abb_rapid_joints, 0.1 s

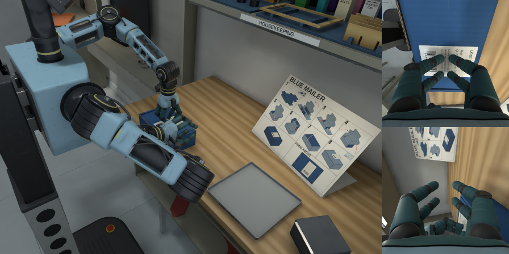R joints 52 57 -105 140 -36 -91 -79, 433 -165 995, 97 -4 -22, -22 1 -98, 24, tips 19 -19 131, 19 20 131, -19 20 131, -19 -20 131. L joints 106 7 -118 92 -74 65 76, 430 -21 951, 0 0 -100, 100 -4 0, 6, tips 19 13 130, 19 -9 129, -19 -10 129, -19 11 129. Torso joints 746. Base. Camera -96 -806 1642, 51 61 -61, 79 -61 4
T_ROB_R: MoveAbsJ [52.5,56.8,-104.6,140.3,-36.4,-91.2,-78.6], vmax, fine, tool0;
T_ROB_R: g_MoveTo 23.7;
T_ROB_R: Set_thumb [18.6,-19.4,130.7];
T_ROB_R: Set_index [18.6,20.5,131.4];
T_ROB_R: Set_middle [-18.6,19.7,131.4];
T_ROB_R: Set_ring [-18.6,-19.7,130.7];
T_ROB_L: MoveAbsJ [106.0,7.0,-117.9,92.2,-74.0,64.6,75.6], vmax, fine, tool0;
T_ROB_L: g_MoveTo 6.5;
T_ROB_L: Set_thumb [18.5,13.2,129.6];
T_ROB_L: Set_index [18.6,-9.5,128.7];
T_ROB_L: Set_middle [-18.6,-9.9,128.6];
T_ROB_L: Set_ring [-18.6,11.4,129.0];
Set_torso [745.8];
Set_base [0.0,0.0,0.0];

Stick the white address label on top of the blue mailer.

T_ROB_R: MoveAbsJ [54.7,68.3,-104.9,142.0,-37.0,-82.1,-74.9], vmax, fine, tool0;
T_ROB_R: g_MoveTo 23.9;
T_ROB_R: Set_index [18.6,21.0,131.1];
T_ROB_R: Set_middle [-18.6,19.6,131.4];
T_ROB_R: Set_ring [-18.6,-19.8,130.6];
T_ROB_L: MoveAbsJ [107.8,7.5,-118.6,97.6,-74.3,63.0,79.7], vmax, fine, tool0;
T_ROB_L: g_MoveTo 15.6;
T_ROB_L: Set_thumb [18.5,15.7,130.9];
T_ROB_L: Set_index [18.6,-16.4,130.7];
T_ROB_L: Set_middle [-18.6,-16.5,130.6];
T_ROB_L: Set_ring [-18.6,15.9,130.9];
Set_base [0.2,0.0,0.0];
